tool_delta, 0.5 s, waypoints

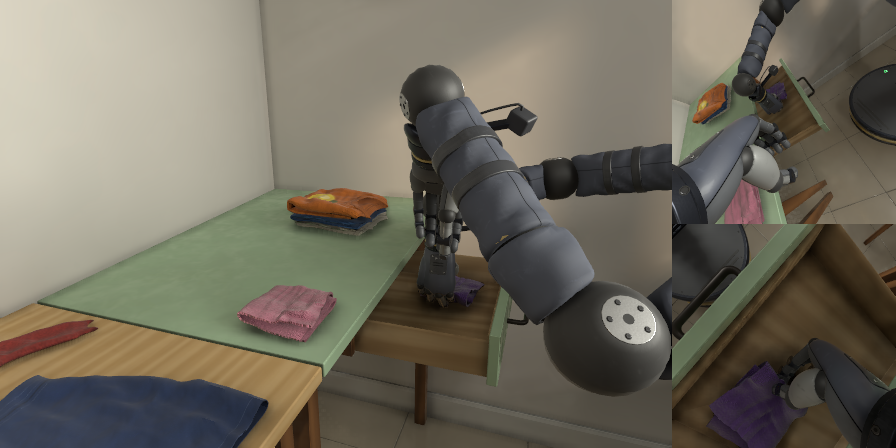R 226 484 956, 24 74 63, -26 67 -70, 3, tips 17 35 125, 21 53 126, 9 53 127, -13 47 122, -27 49 109. L 148 249 645, -5 99 -16, -33 -17 -93, 30, tips 15 -24 125, 21 -69 125, 4 -69 125, -12 -70 121, -28 -71 110. Base. Camera 1201, -1 31 95, 100 4 0

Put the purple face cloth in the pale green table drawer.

R500504504500500500497t504544476i498474487m496486492r500500500l500500500 L500500500t500500500m500500500r500500500l500500500 B500500500
